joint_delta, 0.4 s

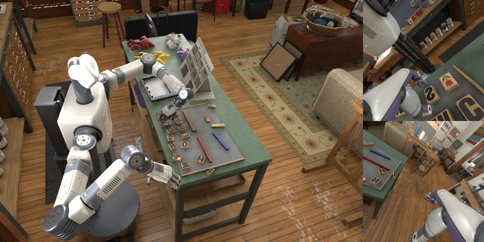R joints 84 95 -54 129 -92 83 -144, 402 -381 269, 0 0 -100, 100 0 0, 96, tips 15 -12 123, 21 106 124, 4 106 125, -13 107 122, -28 104 102. L joints 90 43 -101 92 -58 98 61, 445 208 61, 0 0 -100, 98 21 0, 51, tips 15 -14 124, 24 -79 125, 6 -80 125, -10 -40 66, -21 -39 59. Torso joints 661. Base. Camera 403 -1016 1249, 7 71 -70, 100 -7 3

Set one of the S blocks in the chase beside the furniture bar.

R500501500500500499499500 L476500492501481477493489t500495500i500506500m500506500r500500500l501500500
